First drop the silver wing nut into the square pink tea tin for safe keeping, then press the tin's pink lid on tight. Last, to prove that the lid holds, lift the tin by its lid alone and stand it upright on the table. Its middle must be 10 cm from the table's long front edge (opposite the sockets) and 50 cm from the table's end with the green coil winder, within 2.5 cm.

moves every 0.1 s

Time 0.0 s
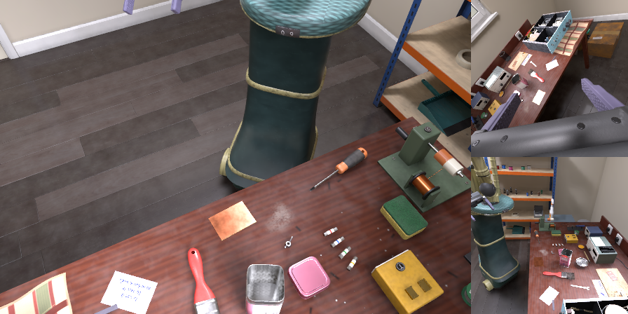C553 R454612426484558420410524535110e504511479

R500500500500500500496
R503504493501500500500
R509512483502501500493
R514519472504502500500
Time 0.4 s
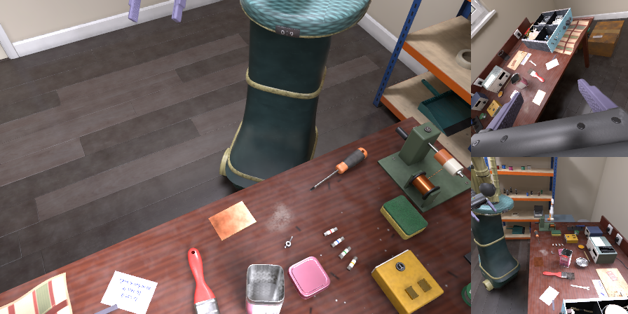C553 R455615422483559421410524536099e503512477

R517524464505502500493
R520527460506502500500
R522528460506502500494
R522528461506502500500
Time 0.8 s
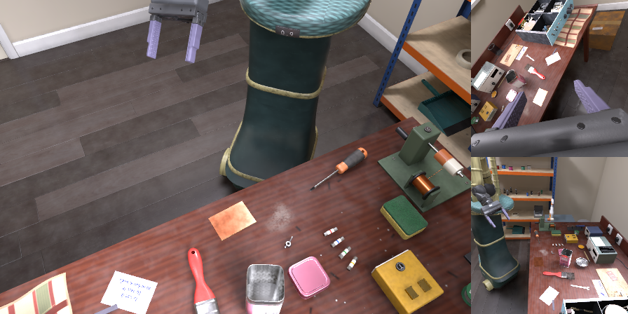C553 R464626405481565426411521541086e500515465

R522528461506502500493
R523528461506502500500
R524528463506503500494
R523526467505503500500
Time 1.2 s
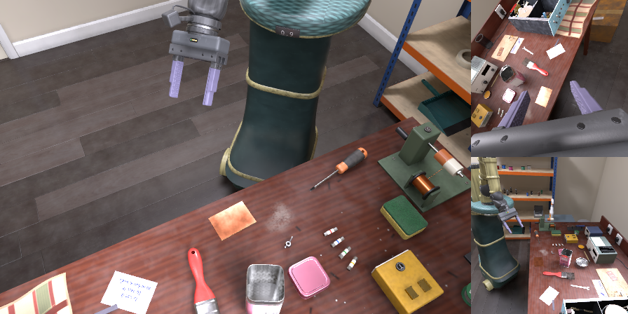C553 R476640386479572434413516546073e502522446

R520522473504502500500
R518520477504502500493e525515464
R519520478504502499500e539517461
R523521476504501500500e548520460
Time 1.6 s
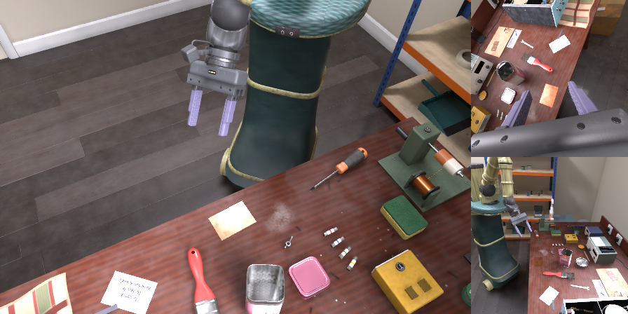C553 R485650376478577440414514549066e513529429

R524523475505502500494e549522464
R528526475506502500500e553527466
R533529474506502500495e556530470
R538530476506502500500e556532475
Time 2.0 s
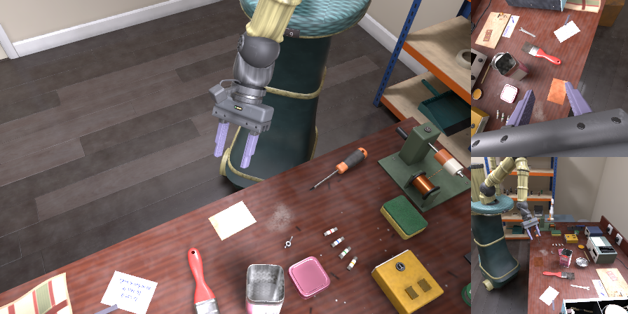C553 R496660366477581446415510552055e535540414

R539530480506502500495e552531482
R540530485506502500500e548530487
R542530488506503500495e546529492
R544529489505503500500e544529495
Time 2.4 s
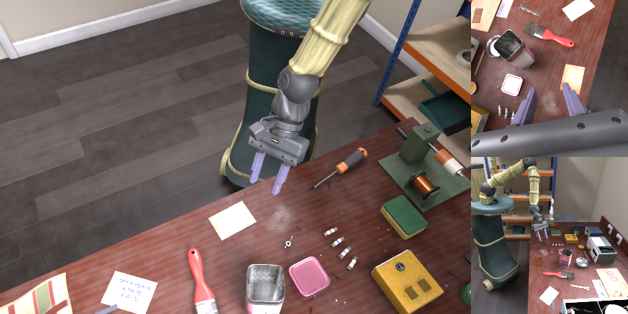C553 R516675358475586456417505556045e557554408

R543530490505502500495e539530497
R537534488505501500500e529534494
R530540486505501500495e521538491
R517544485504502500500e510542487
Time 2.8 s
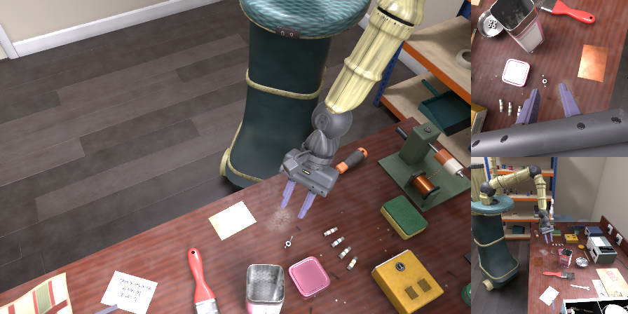C553 R531692352474589463419500558035e570569405

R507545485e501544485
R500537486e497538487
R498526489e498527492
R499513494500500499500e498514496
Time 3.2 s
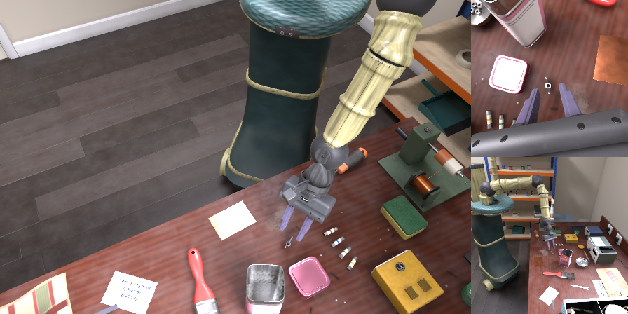C553 R531707346474590464419500559035e570585400

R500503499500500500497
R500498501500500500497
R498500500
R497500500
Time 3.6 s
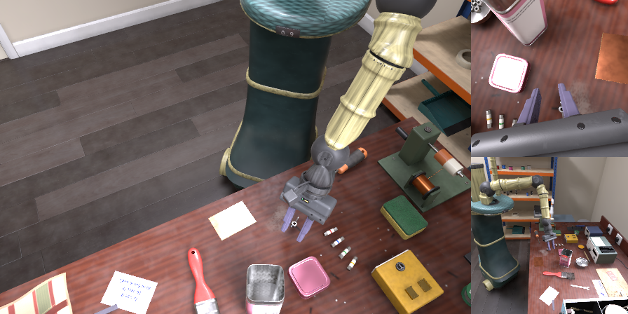C553 R532707346474590464419500559032e570586400

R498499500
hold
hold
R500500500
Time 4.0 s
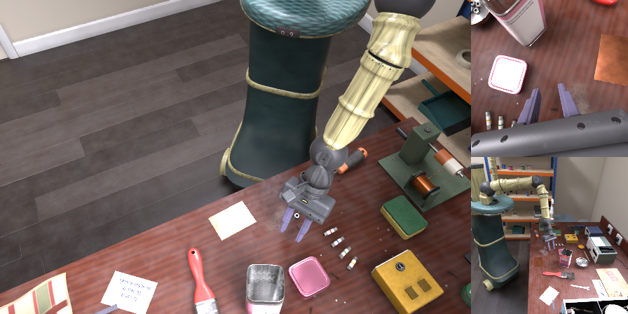C553 R531707346474590464419500559032e569586399

R501499502500500500504
R504495512500498500500
R508491523501495500500
R512493532501494499500
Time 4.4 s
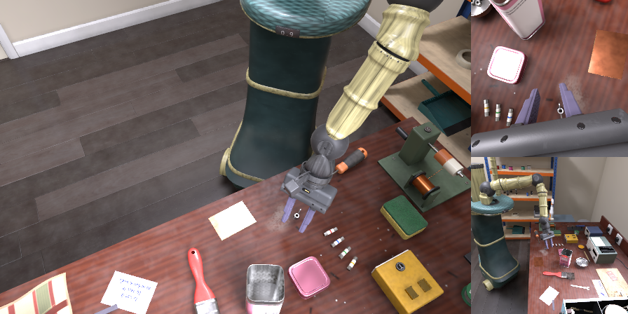C553 R533704353476590464416500555036e574584402

R513499536501493499497
R510505531502494499500
R507507522501496500500
R503505511
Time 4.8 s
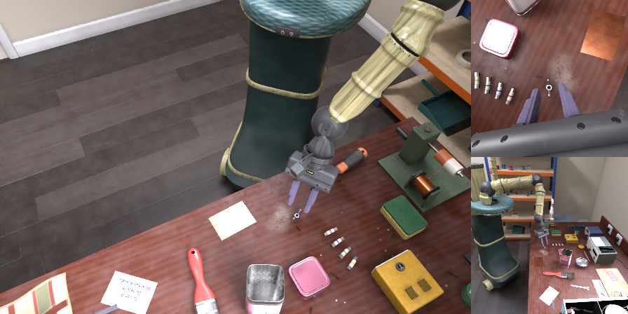C553 R537706364480591463413500549033e585586408

hold
R500500500
hold
hold
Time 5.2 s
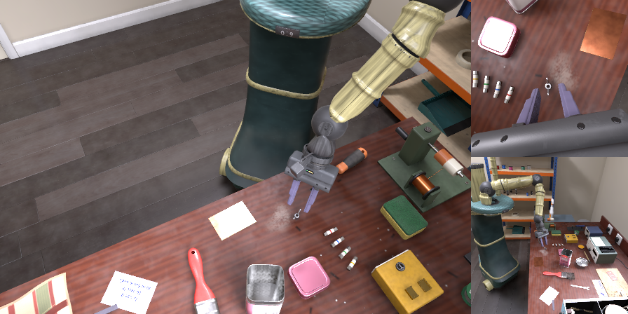C553 R537706365480591463413500548033e586587408

hold
hold
R500509496
R500518493
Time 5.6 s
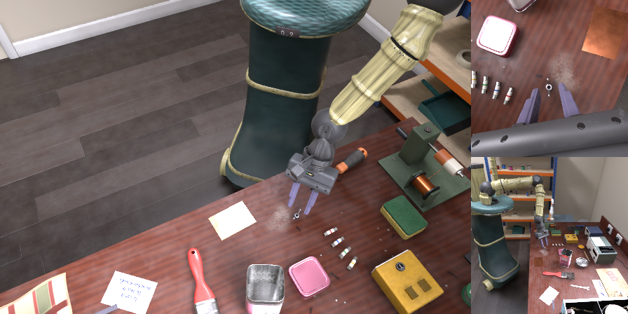C553 R537709364480591463413500548033e586589408

R498519492
R498514494
R498507497
hold
